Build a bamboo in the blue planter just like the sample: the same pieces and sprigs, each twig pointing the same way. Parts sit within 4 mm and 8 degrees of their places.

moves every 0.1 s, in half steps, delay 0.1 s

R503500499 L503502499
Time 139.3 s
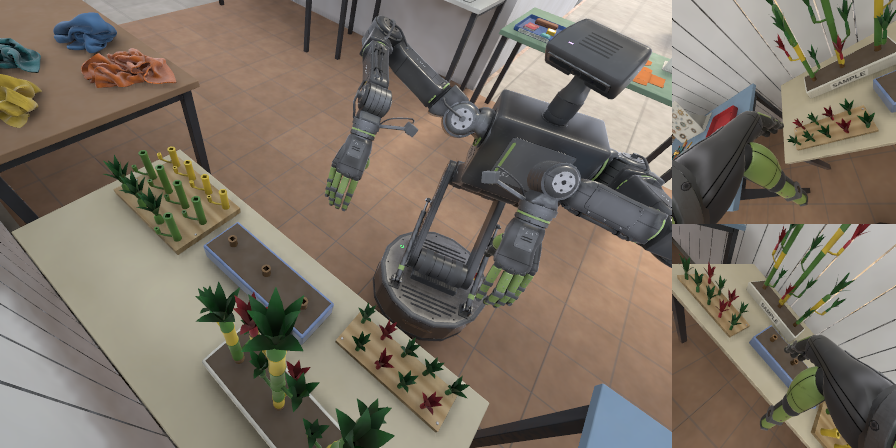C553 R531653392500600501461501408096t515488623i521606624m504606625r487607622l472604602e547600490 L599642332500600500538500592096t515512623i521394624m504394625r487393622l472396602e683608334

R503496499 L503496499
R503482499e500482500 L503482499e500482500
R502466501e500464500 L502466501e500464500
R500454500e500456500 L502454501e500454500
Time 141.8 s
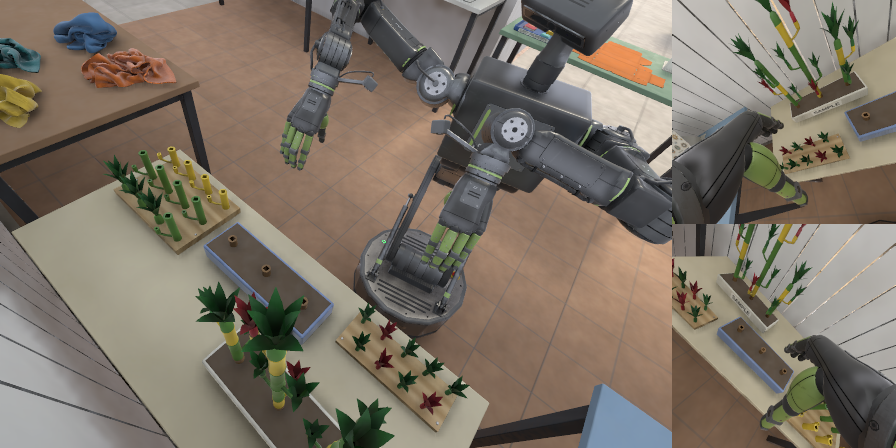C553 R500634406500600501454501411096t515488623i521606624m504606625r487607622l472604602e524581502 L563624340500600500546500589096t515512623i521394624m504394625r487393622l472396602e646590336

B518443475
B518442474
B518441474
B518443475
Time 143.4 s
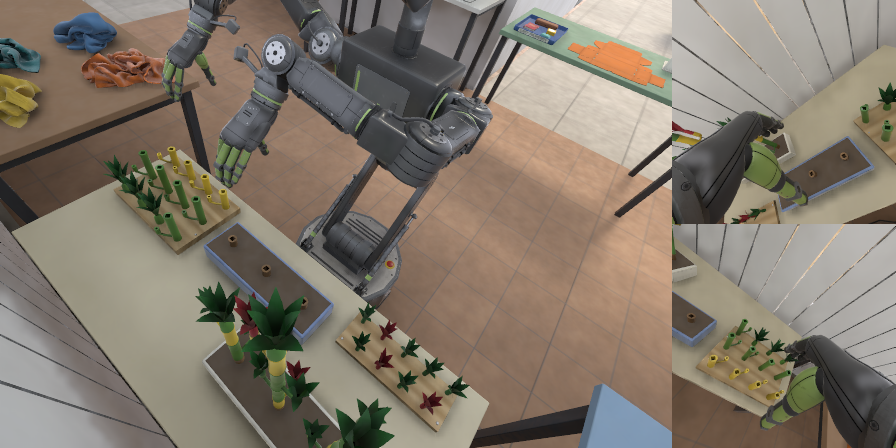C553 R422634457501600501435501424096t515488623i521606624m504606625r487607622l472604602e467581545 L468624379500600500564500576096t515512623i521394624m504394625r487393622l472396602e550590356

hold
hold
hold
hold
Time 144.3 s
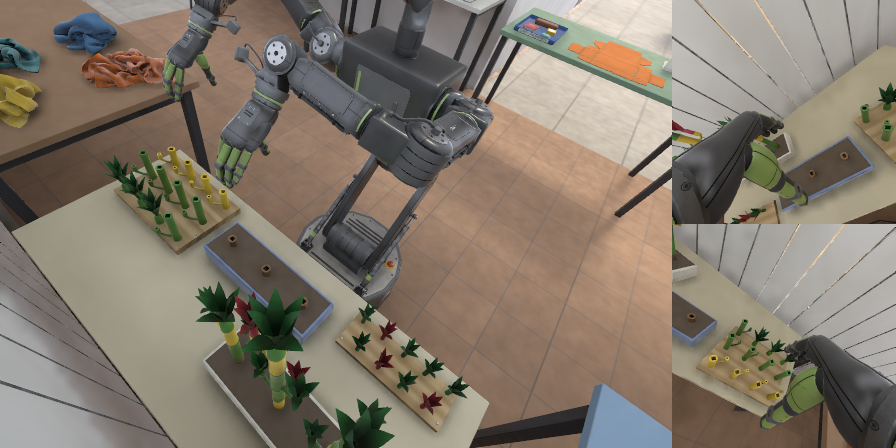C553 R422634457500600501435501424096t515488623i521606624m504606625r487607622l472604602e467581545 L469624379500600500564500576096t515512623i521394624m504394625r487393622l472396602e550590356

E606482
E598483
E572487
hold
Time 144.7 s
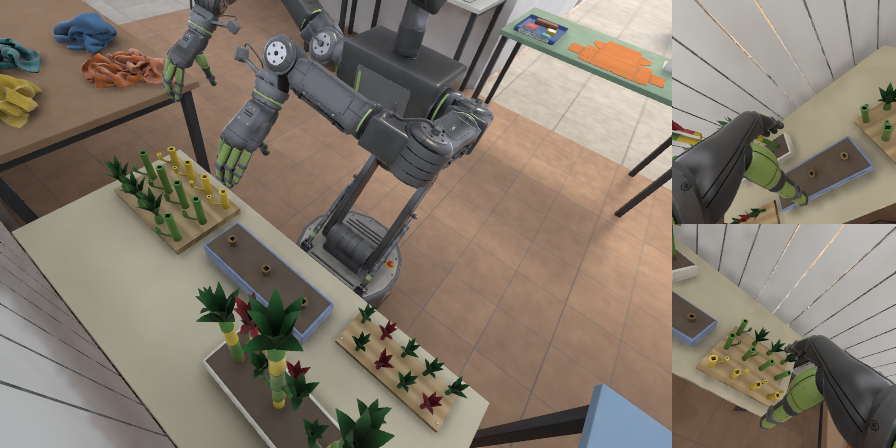C553 R422634457500600501435501424096t515488623i521606624m504606625r487607622l472604602e467581545 L469624379500600500564500576096t515512623i521394624m504394625r487393622l472396602e550590356

hold
hold
hold
hold
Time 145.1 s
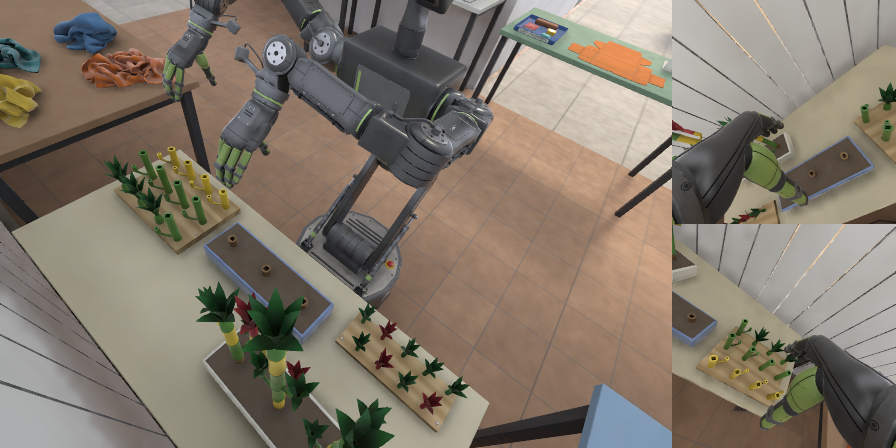C553 R422634457500600501435501424096t515488623i521606624m504606625r487607622l472604602e467581545 L469624379500600500564500576096t515512623i521394624m504394625r487393622l472396602e550590356

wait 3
Ri501500500r500492501l500499501
Ri502500500m501500500r500462496l502480507
Rm502500500r502437471l505448498
Ri502500500m502500500r502446450l507437471
Rr502473451l505458452
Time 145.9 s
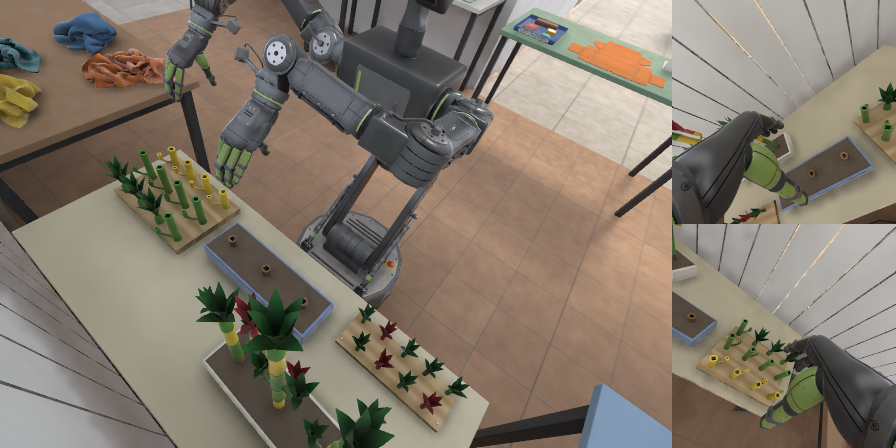C553 R422634457500600501435501424096t515488623i522605624m504606625r487582621l473593607e467581545 L469624379500600500564500576096t515512623i521394624m504394625r487393622l472396602e550590356

Rr501495472
Rl500500482
hold
Rr500500499l501500498
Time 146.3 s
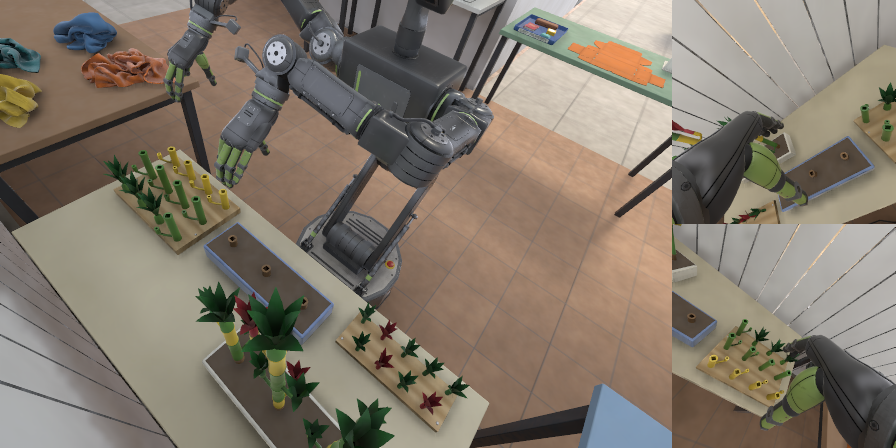C553 R422634457500600501435501424096t515488623i524605624m506606625r490540568l478539563e467581545 L469624379500600500564500576096t515512623i521394624m504394625r487393622l472396602e550590356

Rr500500499 Li501500500r500508501l500501501
Li502500500m501500500r500538496l502520507
Lm502500500r502563471l505552498
Li502500500r502554450l507563471
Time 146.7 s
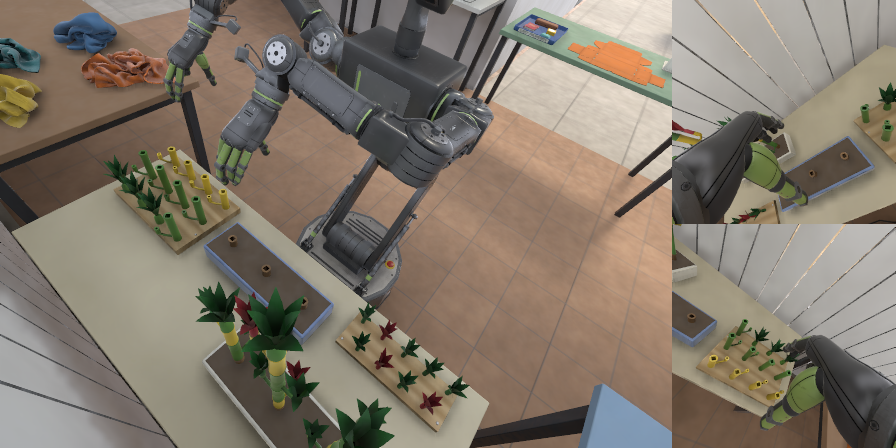C553 R422634457500600501435501424096t515488623i524605624m506606625r490540566l479539560e467581545 L469624379500600500564500576096t515512623i522395624m504394625r487406623l472400605e550590356

Lr502528451l505542452
Lr501505472
Ll500500482
Lr500499497
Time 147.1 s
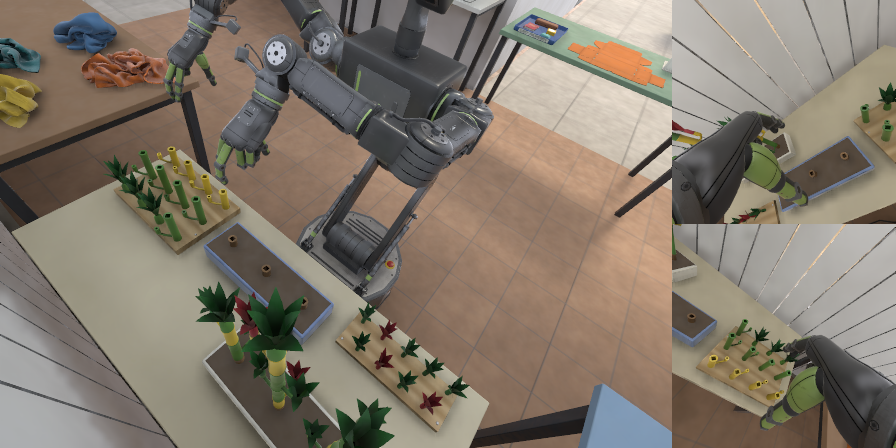C553 R422634457500600501435501424096t515488623i524605624m506606625r490540566l479539560e467581545 L469624379500600500564500576096t515512623i524395624m506394625r490460569l478462565e550590356

L510502494r500500499l501500498
L527502485r500500499
L551502470
L574500454
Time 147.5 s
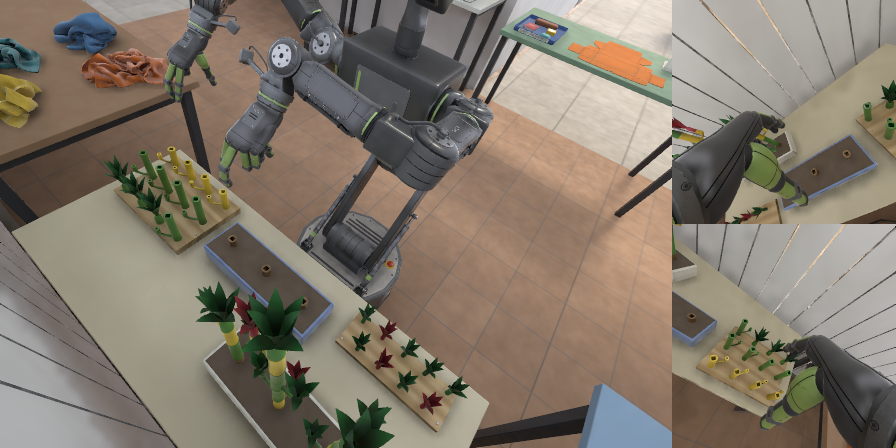C553 R422634457501600501435501424096t515488623i524605624m506606625r490540566l479539560e467581545 L472624376500600500565500576096t515512623i524395624m506394625r490460566l479461560e552590354

L589500444
L596502440
L600502439
L602502438
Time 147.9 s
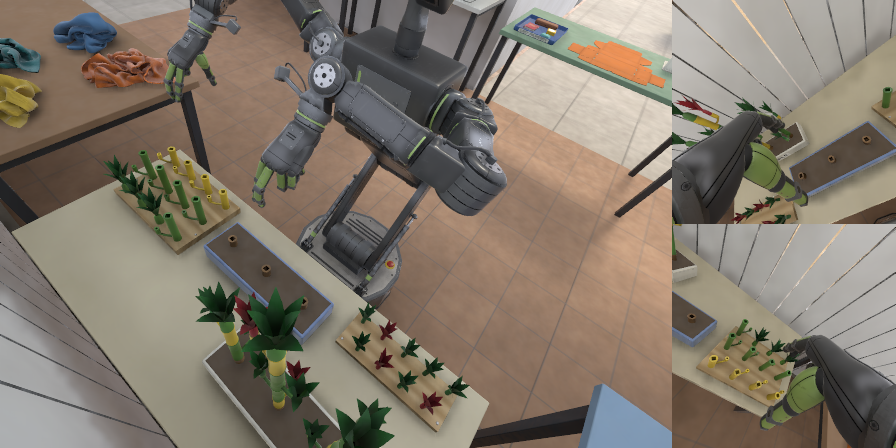C553 R422634457501600501435501424096t515488623i524605624m506606625r490540566l479539560e467581545 L492624364499600500564501576096t515512623i524395624m506394625r490460566l479461560e570592344

L600502439
L599500438
L597500439
L596502440
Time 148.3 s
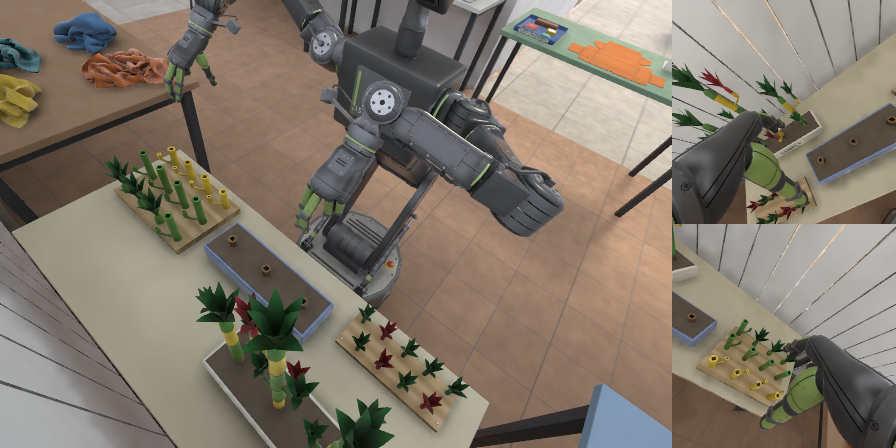C553 R422634457501600501435501424096t515488623i524605624m506606625r490540566l479539560e467582545 L511624352499600500565501576096t515512623i524395624m506394625r490460566l479461560e595596339

L588502447
L575502455
L556500464
L538502476
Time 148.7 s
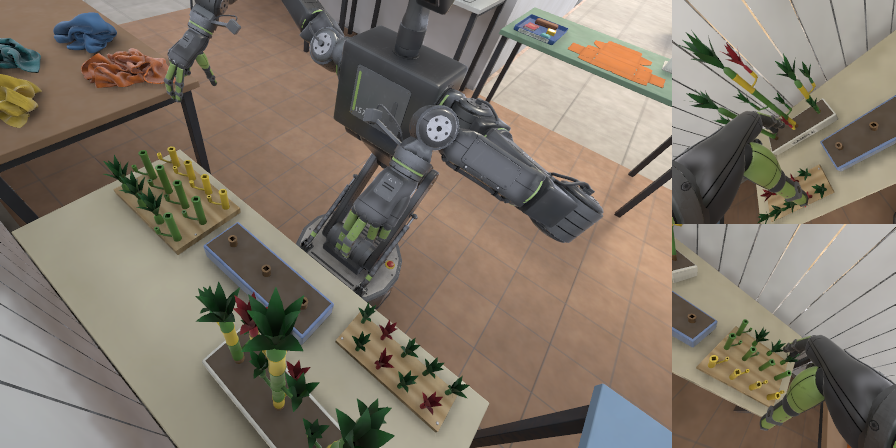C553 R422634457500600501435501424096t515488623i524605624m506606625r490540566l479539560e467582545 L532623339500600500565500576096t515512623i524395624m506394625r490460566l479461560e618601341

L520502486
L508502494
hold
hold
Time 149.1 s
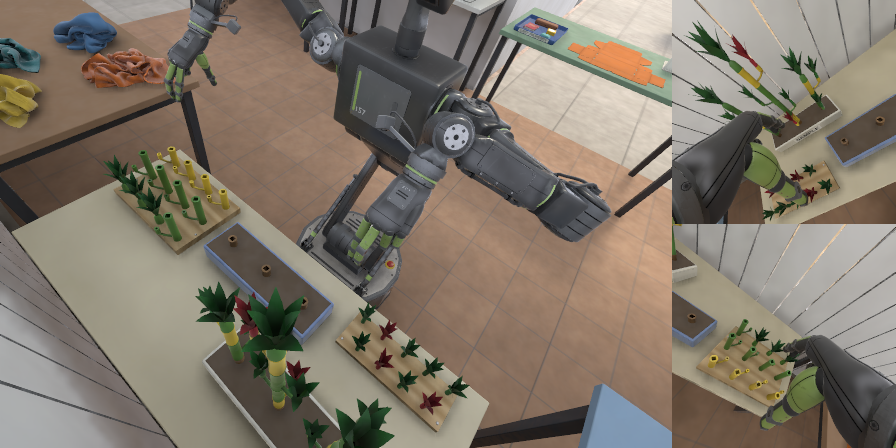C553 R422634457500600501435501424096t515488623i524605624m506606625r490540566l479539560e467581545 L535624336500600500565500576096t515512623i524395624m506394625r490460566l479461560e624602343

hold
L498502501503500500500
L492504506505498503500
L488508513512496508500
L480512520520496512500
L472512523529492515500
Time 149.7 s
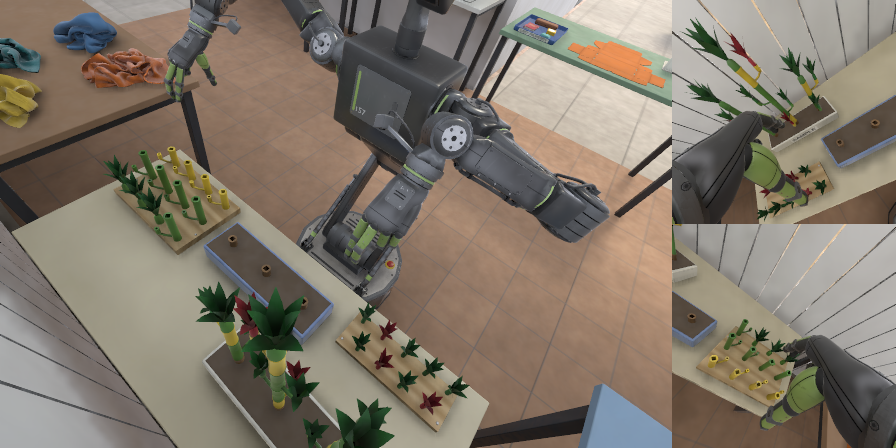C553 R422634457500600501435501424096t515488623i524605624m506606625r490540566l479539560e467581545 L534624338497600505564498577096t515512623i524395624m506394625r490460566l479461560e623602342

L466514531535490517500
L462512535544488521500
L457508542552484524500
L452502546560480525500e486534493
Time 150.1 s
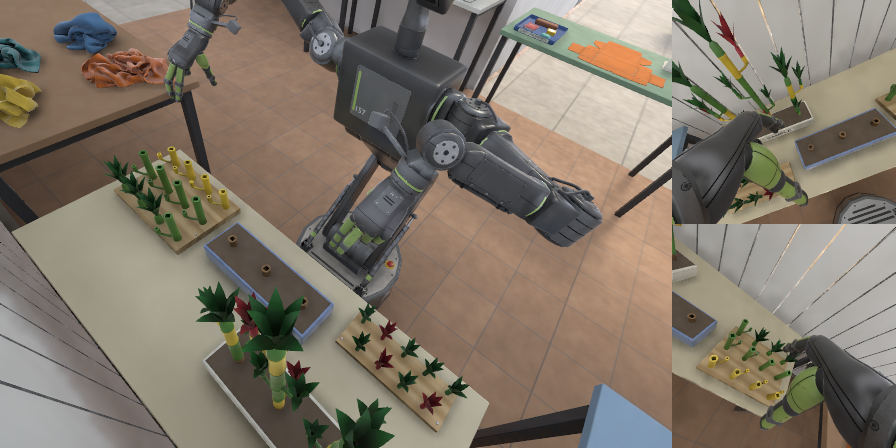C553 R422634457500600501435501424096t515488623i524605624m506606625r490540566l479539560e467581545 L526627345483594530559485579096t515512623i524395624m506394625r490460566l479461560e621605341

L451496544570476524500
L447490542580472524500
L446478535586468522500e487538498
L448468525596464518500e486546499
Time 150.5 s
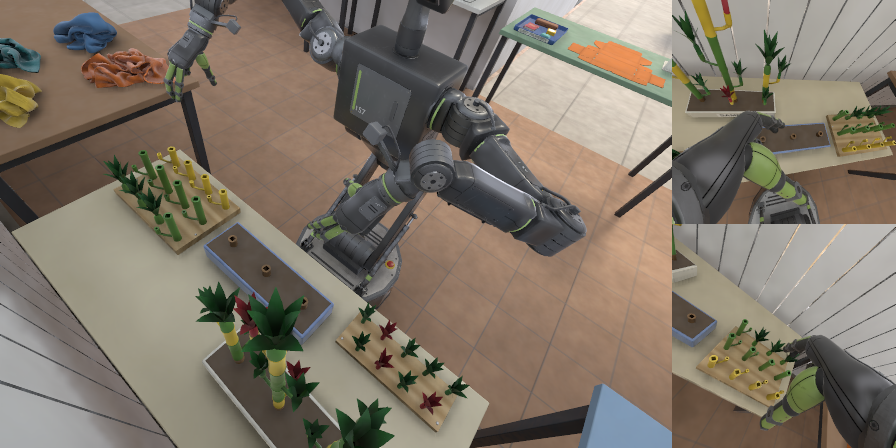C553 R422634457500600501435501424096t515488623i524605624m506606625r490540566l479539560e467581545 L515625355462568563551459575096t515512623i524395624m506394625r490460566l479461560e618612340

L449462511606462518500e488552502
L452454493617460514500e491558505
L461442475624462513500e494558508
L474432459628466518500e500560513
